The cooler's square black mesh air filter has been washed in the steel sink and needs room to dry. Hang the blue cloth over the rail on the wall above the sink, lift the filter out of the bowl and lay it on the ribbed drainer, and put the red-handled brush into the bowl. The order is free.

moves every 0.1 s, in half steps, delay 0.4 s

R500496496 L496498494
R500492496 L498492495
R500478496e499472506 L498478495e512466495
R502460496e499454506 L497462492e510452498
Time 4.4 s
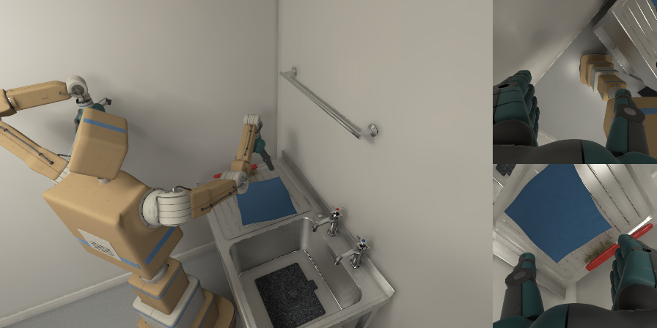C541 R494744535500600500409500540156t500404681i543593684m514593684r486593684l457593684e473706459 L323675507500600500591500459156t500597680i543407683m514407683r486407683l457407683e256609458

R502448496e498444508 L496450494e512442495
R500448496e498446508 L496448494e516438490
R500452496e498448508 L498452495e516440490
R500462496e497454505 L498464495e512448499
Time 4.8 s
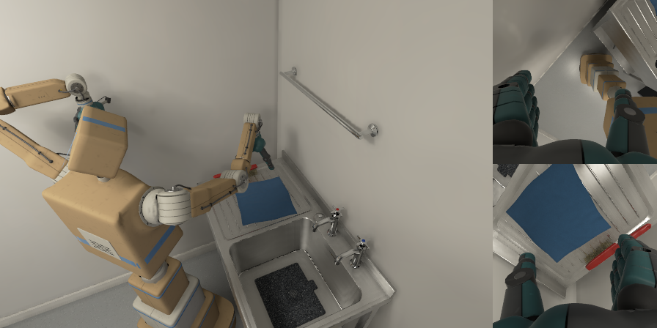C541 R494742534500600500409500540156t500404681i543593684m514593684r486593684l457593684e473705459 L323673507500600500591500458156t500597680i543407683m514407683r486407683l457407683e256607457

R500480496e495464504 L498480495e505464507
hold
hold
hold
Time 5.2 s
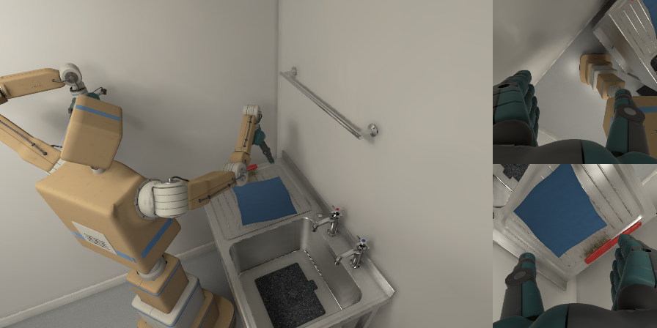C541 R494730535500600500409500540156t500404681i543593684m514593684r486593684l457593684e473694459 L323661507500600500591500458156t500597680i543407683m514407683r486407683l457407683e257597456

hold
R501498494
R496514487501494498500t500506500i500494500m500494500r500494500l500494500
R489532477500486496500t500511500i500489500m500489500r500489500l500489500
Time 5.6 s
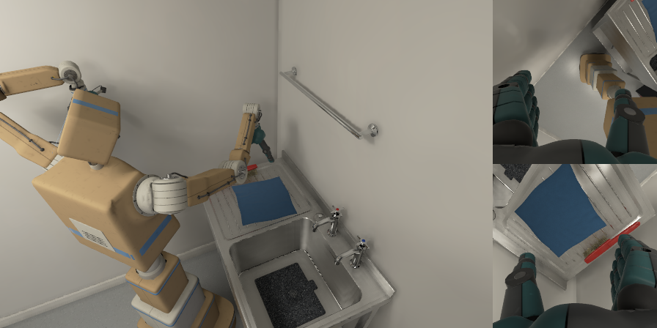C541 R494729535500600500409500540156t500404681i543593684m514593684r486593684l457593684e472691459 L323660507500600500591500459156t500597680i543407683m514407683r486407683l457407683e256594458

R481556463499476493500t500511500i500489500m500489500r500489500l500489500
R476574454500470491500t500510499i500489500m500489500r500489500l500489500
R473586448499466488500t500509499i500489500m500489500r500489500l500489500
R473588448499466488500t500510499i500489499m500489499r500489499l500489499
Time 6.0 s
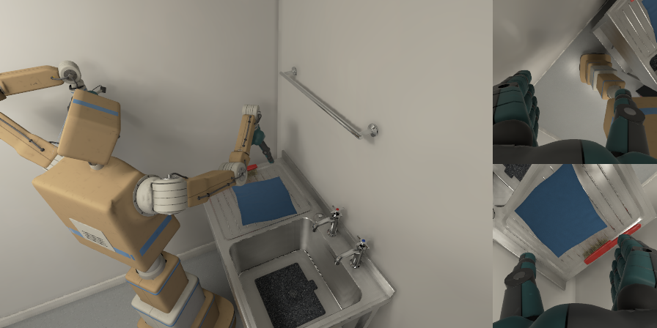C541 R493732533501600500407501537156t500406681i543590684m514590684r486590684l457590684e472693458 L324660507500600500591500458156t500597680i543407683m514407683r486407683l457407683e256594457

R471590447497464489500t500510499i500490499m500490499r500490499l500490499
R471588447497464489500t500511500i500489500m500489500r500489500l500489500
R472582450499468488500t500511500i500488500m500488500r500488500l500488500
R475578452500470491500t500511500i500487500m500487500r500487500l500487500
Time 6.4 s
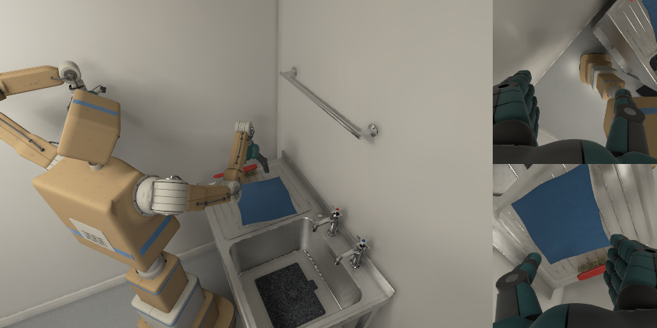C541 R488749524509600501401509514132t500419681i543576684m514576684r486576684l457576684e465710448 L323660507500600500591500458156t500597680i543407683m514407683r486407683l457407683e256594457

R481560463499476493500t500511500i500488500m500488500r500488500l500488500
R488538476498484495500t500511500i500488500m500488500r500488500l500488500
R495518488t500511500i500488500m500488500r500488500l500488500
Rt500511500i500488500m500488500r500488500l500488500
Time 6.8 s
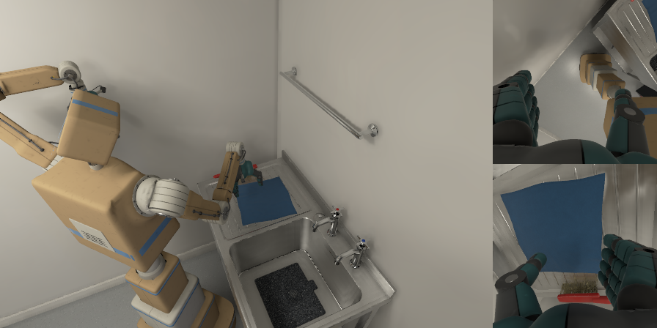C541 R482768513517599503402517488107t500430681i543563684m514563684r486563684l457563684e452726435 L323660507500600500591500458156t500597680i543407683m514407683r486407683l457407683e256594457

Rt500511500i500488500m500488500r500488500l500488500
R500496496t500511500i500488500m500488500r500488500l500488500
Rt500512500i500495500m500495500r500495500l500495500
Rt500512500i500495500m500495500r500495500l500495500
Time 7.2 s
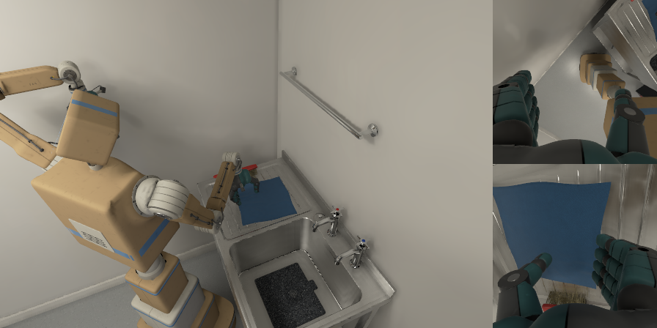C541 R480776509519598505405520478082t500441681i543549684m514549684r486549684l457549684e444731428 L323660507500600500591500458156t500597680i543407683m514407683r486407683l457407683e257593457

Rt500507500i500499500m500499500r500499500l500499500
Rt500505499i500495499m500495499r500495499l500495499
Ri500499500m500499500r500499500l500499500
R501500498t500503500i500499500m500499500r500499500l500499500
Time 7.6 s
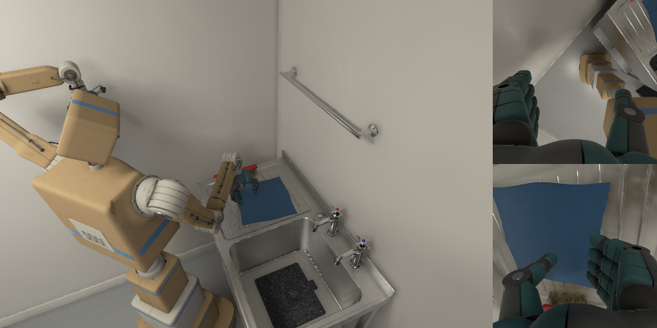C541 R480776509519598504404520478060t500452681i543538684m514538684r486538684l457538684e444731428 L323660507500600500591500459156t500597680i543407683m514407683r486407683l457407683e257593457

R502510496499500506500t500510498i500497499m500497499r500497499l500497499
R502522496498500513500t500502500i500501500m500501500r500501500l500501500
R506532496497500519500t500502500i500499500m500499500r500499500l500499500
R506538496496500521500i500501501m500501501r500501501l500501501
R504534497498500517500
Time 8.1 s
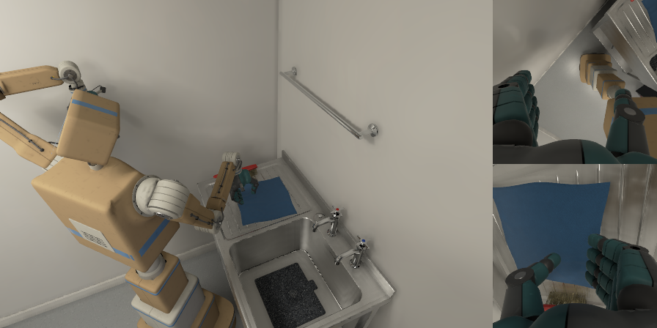C541 R480776509519598504404520478052t500458680i543535683m514535683r486535683l457535683e444731428 L323660507500600500591500458156t500597680i543407683m514407683r486407683l457407683e257593457

R502528496499500511500i500501500m500501500r500501500l500501500
R500524496501500507500
R499522497500500504500
R502512496
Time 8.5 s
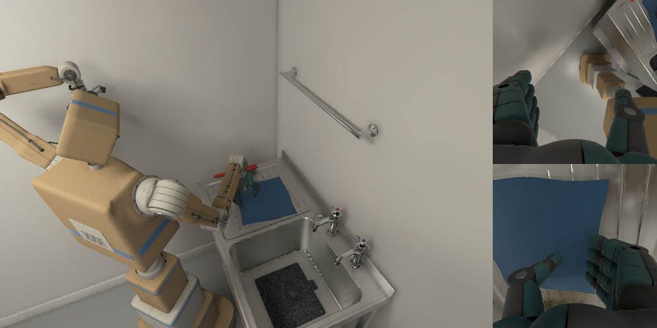C541 R480784509507600501403507478047t500461680i543534683m514534683r486534683l457534683e451729429 L323660507500600500591500459156t500597680i543407683m514407683r486407683l457407683e257593457

hold
hold
R502504496500500500500t500502500i500498500m500498500r500498500l500498500
Rt500504500i500495500m500495500r500495500l500495500
